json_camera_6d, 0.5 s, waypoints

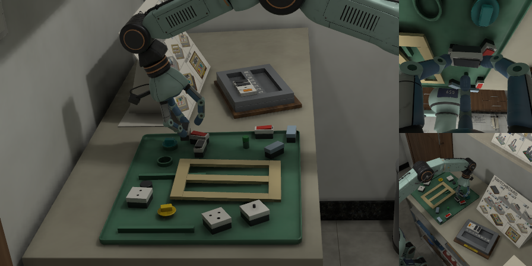R -25 -21 1598, 45 81 37, 49 -57 66, 40, tips 0 -32 147, 26 19 146, -18 10 143. Base. Camera 770, -9 -89 -45
{"arm": {"position": [-0.025, -0.021, 1.598], "rotation": [-0.751, 0.114, 0.650, 0.486, -0.571, 0.662], "gripper": 0.040, "thumb": [0.000, -0.032, 0.147], "index": [0.026, 0.019, 0.146], "middle": [-0.018, 0.010, 0.143]}, "base": [0.000, 0.000, 0.000]}

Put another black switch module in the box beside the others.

{"arm": {"position": [0.020, -0.108, 1.686], "rotation": [-0.949, 0.304, 0.086, -0.092, -0.526, 0.846], "gripper": 0.025, "thumb": [0.000, -0.023, 0.144], "index": [0.019, 0.007, 0.142], "middle": [-0.017, 0.010, 0.143]}, "base": [0.000, 0.000, 0.000]}
